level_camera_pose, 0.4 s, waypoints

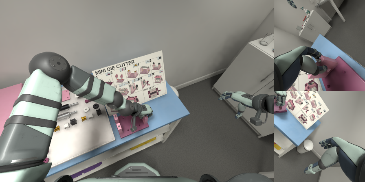R 407 501 265, 1 100 2, -35 -1 94, 81, tips 13 -10 103, 18 89 104, 4 90 105, -10 90 102. L 43 650 288, -2 100 8, -92 2 -39, 24, tips 12 -21 104, 21 -58 105, 6 -58 105, -8 -35 50. Base. Head 0 55. Camera 741, 0 82 58, 100 0 0
R602625316501600502465499594081t500500500i500500500m500500500r500500500 L511662322498600508408502461024t500500500i500500500m500500500r500500500 B500500500 E500500

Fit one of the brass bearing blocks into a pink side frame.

Ri500499500m500501499 L511653322498600508408502461024i499501500r500501505
